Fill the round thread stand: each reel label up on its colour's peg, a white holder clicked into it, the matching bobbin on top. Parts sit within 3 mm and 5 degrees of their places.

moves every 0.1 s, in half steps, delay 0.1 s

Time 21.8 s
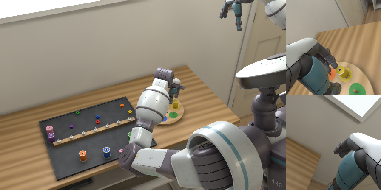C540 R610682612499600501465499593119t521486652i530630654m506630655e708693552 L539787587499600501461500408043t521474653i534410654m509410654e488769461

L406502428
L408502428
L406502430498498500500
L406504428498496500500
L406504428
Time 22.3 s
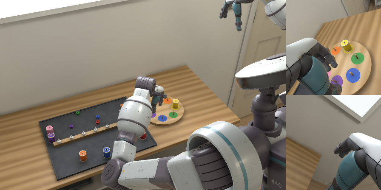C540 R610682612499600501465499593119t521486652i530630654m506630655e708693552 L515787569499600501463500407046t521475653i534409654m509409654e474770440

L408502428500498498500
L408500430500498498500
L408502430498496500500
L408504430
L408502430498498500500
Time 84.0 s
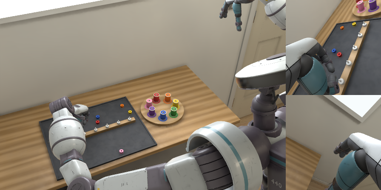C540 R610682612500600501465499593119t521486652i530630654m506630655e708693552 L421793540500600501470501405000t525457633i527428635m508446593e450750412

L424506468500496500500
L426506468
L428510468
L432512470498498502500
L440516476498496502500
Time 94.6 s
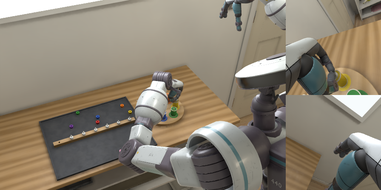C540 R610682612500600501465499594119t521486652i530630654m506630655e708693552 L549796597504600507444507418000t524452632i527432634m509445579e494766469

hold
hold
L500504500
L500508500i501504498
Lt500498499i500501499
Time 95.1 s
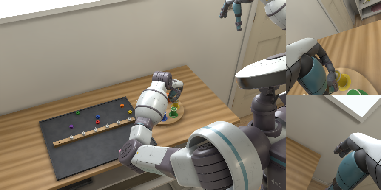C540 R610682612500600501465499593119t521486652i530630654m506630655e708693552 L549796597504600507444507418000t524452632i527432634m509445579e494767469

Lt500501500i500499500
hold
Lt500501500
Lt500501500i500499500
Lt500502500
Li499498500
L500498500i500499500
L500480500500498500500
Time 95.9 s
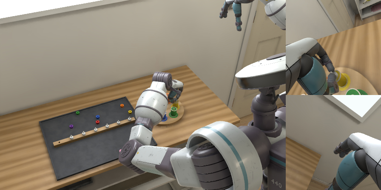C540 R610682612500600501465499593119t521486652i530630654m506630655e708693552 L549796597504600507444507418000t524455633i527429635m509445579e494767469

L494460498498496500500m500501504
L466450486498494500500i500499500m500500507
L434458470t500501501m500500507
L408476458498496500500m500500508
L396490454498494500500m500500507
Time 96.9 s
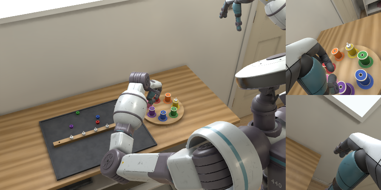C540 R610682612499600501465499593119t521486652i530630654m506630655e708693552 L513786581503600505450506413000t524456633i527427635m509446593e472763449

L394506452
L394508452498496500500
L392510454498494500500
L394512454496494500500
L396512452496496502500
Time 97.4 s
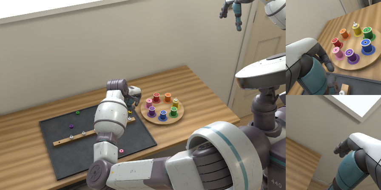C540 R610682612500600501465499593119t521486652i530630654m506630655e708693552 L486789569502600504454505411000t524456634i527427636m509446593e462760434

L394510452498496502500
L394510452498494500500
L394510452498494500500
L394510452498494502500
L394512454
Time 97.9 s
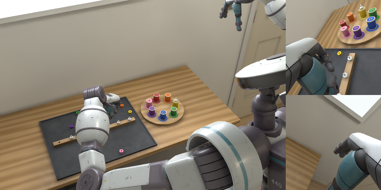C540 R610682612500600501465499593119t521486652i530630654m506630655e708693552 L458791557502600503458503409000t524456634i527427636m509446593e456756422

L394510454498496500500
L394510454498494500500
L394510452498494502500e480476472
L394510452498494502500e480476476
L394510454498494502500e484478482
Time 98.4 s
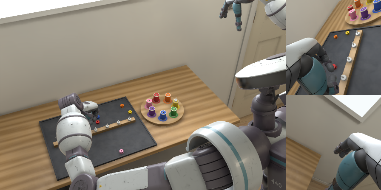C540 R610682612500600501465499593119t521486652i530630654m506630655e708693552 L431794545501600502462502407000t524456634i527427636m509446593e451751415

L402516456
L414520462498496502500
L438528472498494502500
L464530484498494502500
L486522494
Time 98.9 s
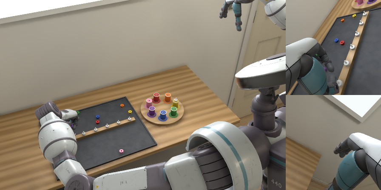C540 R610682612500600501465499593119t521486652i530630654m506630655e708693552 L410799536500600501467501406000t524456634i527427636m509446593e450749414

hold
L502500500
hold
hold
L504508498
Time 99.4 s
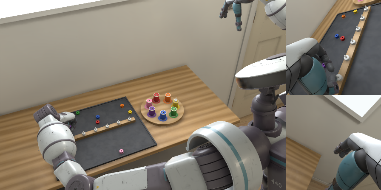C540 R610682612500600501465499593119t521486652i530630654m506630655e708693552 L409801535500600500467500405000t524456634i527427636m509446593e450749414

L506516498
L506524498
L502522500
L500520500
L500516500
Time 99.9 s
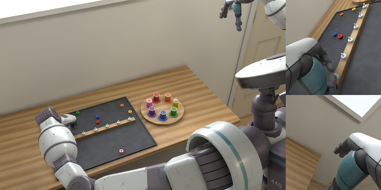C540 R610682612500600501465499593119t521486652i530630654m506630655e707693552 L410805535500600500467500405000t524456634i527427636m509446593e451751413

hold
hold
Lt500498500i500502500
Lt500495500i501505500
Li501505500
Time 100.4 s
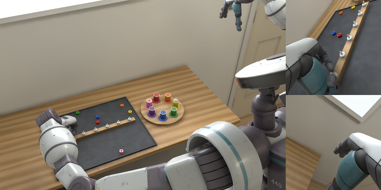C540 R610682612500600501465499593119t521486652i530630654m506630655e707693552 L410807535500600500467500405000t524455633i527428636m509446593e451751413

L500502500t501501500i501506500
Lt501499499i500501499
Lt501496498i500503498m500500498
Lt501492496i501504497m500501496
hold
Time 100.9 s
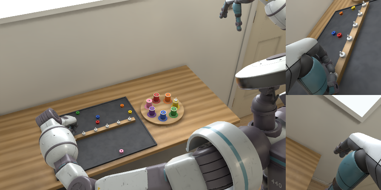C540 R610682612500600501465499593119t521486652i530630654m506630655e707693552 L410807535500600500467500405000t524453633i527432635m509445592e451751413

Lt501493497i501505498m500500496
Lm500500496
Lm500500496
Li501506497m500500496
hold
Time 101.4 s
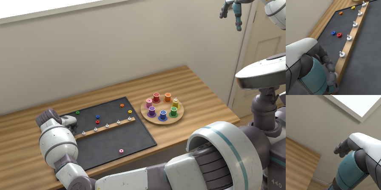C540 R610682612500600501465499593119t521486652i530630654m506630655e708693552 L410807535500600500467500405000t524452633i528432635m509446585e451751413

L500498500m500500496
L500478500500502500500
L502454502m500499497
L514424510502504500500
L532414518502504500500
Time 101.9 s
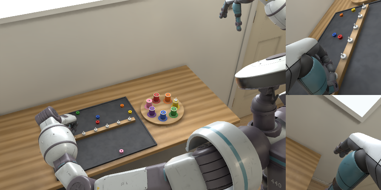C540 R610682613500600501465499593119t521486652i530630654m506630655e707693552 L410801535500600500466500406000t524452633i528432635m509445580e450749413

L560426536502504498500
L586454550500504498500e502496520
L602478560500504498500e508506528
L602486562502504500500
L604494562502504498500
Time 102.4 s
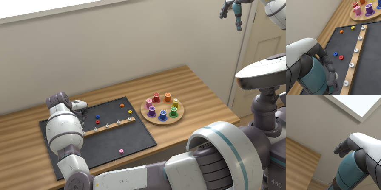C540 R610682612500600501465499594119t521486652i530630654m506630655e708693552 L427787545500600501463501407000t524452633i528432635m509445580e450748416

L604494562502504498500
L602492560502504498500
L602494560502506500500
L604492562
L604490562502504498500
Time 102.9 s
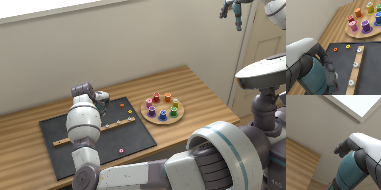C540 R610682612500600501465499593119t521486652i530630654m506630655e707693552 L456785562501600503459503409000t524452633i528432635m509445580e457753430

L604492560502504498500
L602494560502504498500e528508558
L604494560502504500500
L602490560502504500500
L604492560502504500500
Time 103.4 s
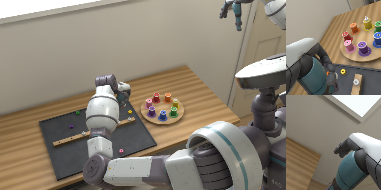C540 R610682612500600501465499593119t521486652i530630654m506630655e707693552 L482783577502600503456504410000t524452633i528432635m509445580e465756445

L604494562502504500500
L604494562502504500500
L604496560502504498500
L602498560502504498500
L602498562502504500500
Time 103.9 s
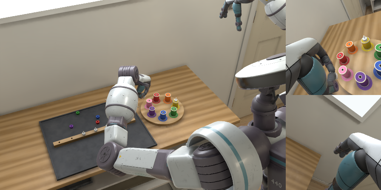C540 R610682612500600501465499594119t521486652i530630654m506630655e707693552 L509782592503600504453505412000t524452633i528432635m509445580e477757462

L604500562502504500500
L602506560502504500500
L594518554502506500500e554496552
L580532546
L550542528504504500500
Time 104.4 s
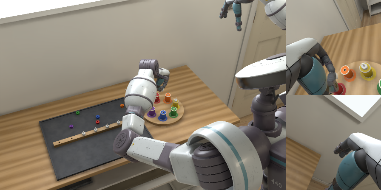C540 R610682613500600501465499594119t521486652i530630654m506630655e707693552 L534784607503600504449505414000t524452633i528432635m509445580e492756478

L522542512504504498500
L500530502
hold
hold
hold
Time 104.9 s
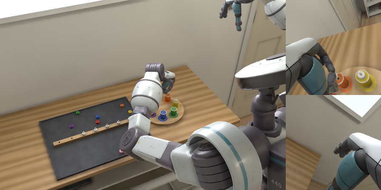C540 R610682612500600501465499593119t521486652i530630654m506630655e707693552 L539791610504600506448507415000t524452633i528432635m509445580e495758478

L502502498
L502504498500500498500
L502506500
L500508502
L500506504
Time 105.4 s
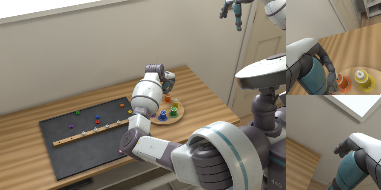C540 R610682612500600501465499593119t521486652i530630654m506630655e707693552 L539792610505600506448508415000t524452633i528432635m509445580e495759478

L500506504
L500506504
L500508502
L500510500
L500510498
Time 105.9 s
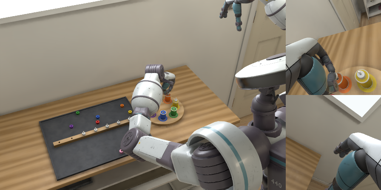C540 R610682612500600501465499593119t521486652i530630654m506630655e707693552 L539794611505600506448508415000t524452633i528432635m509445580e496759478

L500508498
hold
hold
L500512500
L500518500
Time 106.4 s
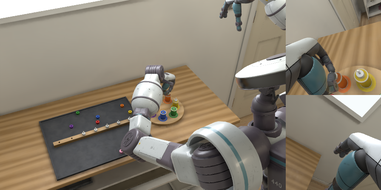C540 R610682612500600501465499593119t521486652i530630654m506630655e707693552 L540794611505600506448508415000t524452633i528432635m509445580e496759478

L500522498
L500522500
L500526500
L500528500
L500526500
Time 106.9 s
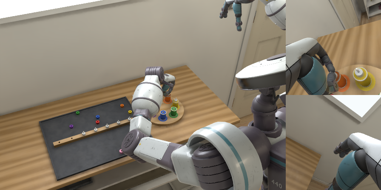C540 R610682612500600501465499593119t521486652i530630654m506630655e707693552 L539797610505600507448508415000t524452632i528432634m509445580e497760477

L500528498498500500500
hold
L500526500
L500518500
L500508500
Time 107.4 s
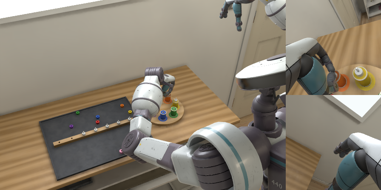C540 R610682612500600501465499593119t521486652i530630654m506630655e707693552 L539797611505600506448508415000t524452631i528432634m509445580e497760478

L500500500
L500492500
L500490500
hold
L500498498
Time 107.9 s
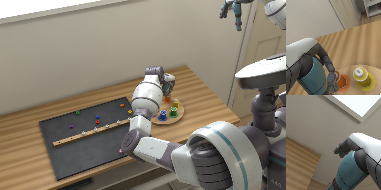C540 R610682613500600501465499594119t521486652i530630654m506630655e707693552 L539795611505600506448507415000t524452633i528432635m509445580e496760478

hold
hold
hold
L500504500
L500508500t501496498i501505498m500499499
Lt500499499i500502499m500500499
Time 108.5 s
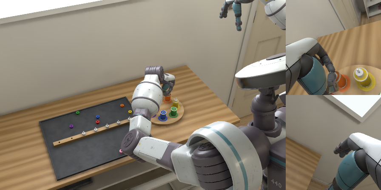C540 R610682612500600501465499593119t521486652i530630654m506630655e707693552 L539796610505600506448507415000t524452633i528432635m509445579e496760478

Lt500501500i500499500m500501500
Lm500501501
Lt500501500i500499500
Li500499500
Lt500502500i499498500
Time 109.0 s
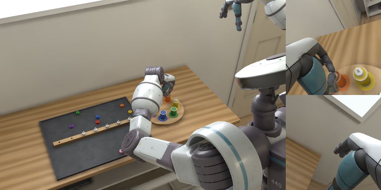C540 R610682612500600501465499593119t521486652i530630654m506630655e707693552 L539796610505600506448507415000t524454633i528431635m509445580e497760478

hold
Li500498500
Lm500500506
L500498500i500499500m500501509
L500478500m500501509
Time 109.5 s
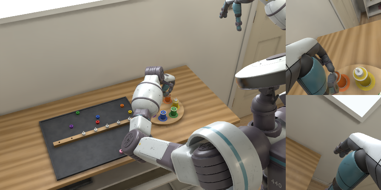C540 R610682612500600501465499593119t521486652i530630654m506630655e707693552 L539796610505600506448507415000t524456633i527428635m509446583e496760478

L494456496500498500500m500500507
L466450480498496500500
L434462460
L408478444498496502500m500499501e434496448
L398492438e432498438
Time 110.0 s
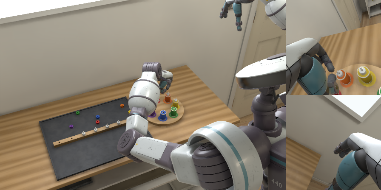C540 R611682613499600501465499593119t521486652i530630654m506630655e708693552 L531787605504600505449507414000t524456633i527428635m509446592e487758472

L394500438498498500500
L396502438498498500500
L398504438496496500500
L396504438
L398506438498498500500
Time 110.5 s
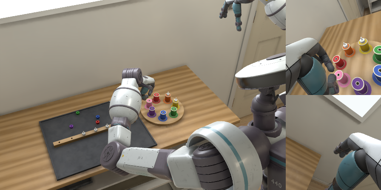C540 R610682612500600501465499593119t521486652i530630654m506630655e708693552 L504787589503600504452505412000t524456633i527428635m509445592e473758455

L396510438498496502500
L396510438
L396514438496496500500
L398514438
L398512438498498502500
